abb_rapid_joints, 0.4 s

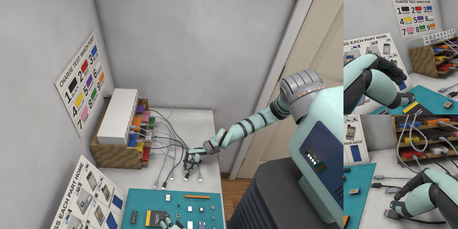R joints -25 30 -11 117 15 -32 93, 343 -273 49, 47 60 -65, 76 -65 -5, 0, tips 13 32 103, 14 48 105, 6 36 57. L joints 44 36 -67 94 13 -8 79, 456 -46 143, 3 -72 -69, -78 42 -47, 26, tips 13 -20 104, 18 -58 105, 4 -58 105. Torso joints 325. Base. Camera 509 192 875, -14 -69 -71, -98 19 0
T_ROB_R: MoveAbsJ [-24.6,30.3,-11.0,116.8,14.6,-31.9,92.8], vmax, fine, tool0;
T_ROB_R: g_MoveTo 0.0;
T_ROB_R: Set_thumb [13.4,32.4,103.4];
T_ROB_R: Set_index [13.7,47.6,104.6];
T_ROB_R: Set_middle [5.5,36.4,56.9];
T_ROB_L: MoveAbsJ [44.0,36.0,-67.2,93.8,12.9,-7.5,78.9], vmax, fine, tool0;
T_ROB_L: g_MoveTo 25.6;
T_ROB_L: Set_thumb [12.9,-20.2,104.2];
T_ROB_L: Set_index [17.6,-58.5,105.2];
T_ROB_L: Set_middle [3.6,-58.2,104.7];
Set_torso [324.8];
Set_base [0.0,0.0,0.0];

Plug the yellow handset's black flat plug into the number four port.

T_ROB_R: MoveAbsJ [-23.8,31.6,-11.9,115.2,15.7,-30.2,92.4], vmax, fine, tool0;
T_ROB_R: Set_thumb [12.8,36.5,104.3];
T_ROB_R: Set_index [14.6,42.0,104.8];
T_ROB_R: Set_middle [5.5,36.3,62.7];
T_ROB_L: MoveAbsJ [44.0,36.0,-67.2,94.0,12.9,-7.6,78.9], vmax, fine, tool0;
T_ROB_L: g_MoveTo 26.1;
T_ROB_L: Set_thumb [13.1,-19.8,104.2];
T_ROB_L: Set_index [17.6,-58.7,105.3];
T_ROB_L: Set_middle [3.6,-58.4,104.8];
Set_base [0.0,0.1,0.0];
